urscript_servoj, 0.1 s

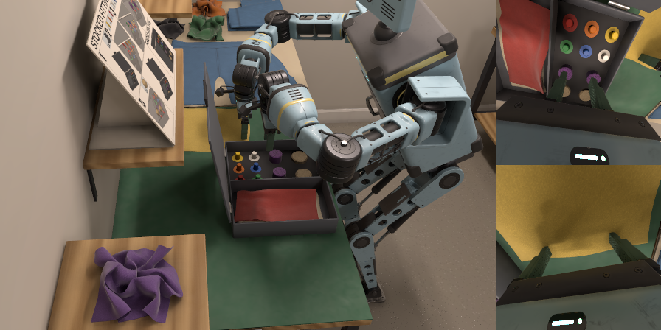R joints 110 26 -92 92 -99 84 -113, 530 -105 14, 1 0 -100, -1 -100 0, 110. L joints 120 36 -83 108 92 -96 72, 478 142 141, 1 0 -100, -1 -100 0, 42. Torso joints 376. Base. Camera 704 1320 1126, -10 -73 -67, -99 11 3
servoj([1.9260, 0.4608, -1.6081, 1.6094, -1.7276, 1.4635, -1.9719]) # right
rq_move(0) # right
servoj([2.0951, 0.6311, -1.4572, 1.8912, 1.6125, -1.6796, 1.2520]) # left
rq_move(159) # left
set_torso([0.376])
set_base([0.000, 0.000, 0.0000])

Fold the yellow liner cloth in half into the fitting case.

servoj([1.9188, 0.4891, -1.6132, 1.6965, -1.7351, 1.4689, -1.9121]) # right
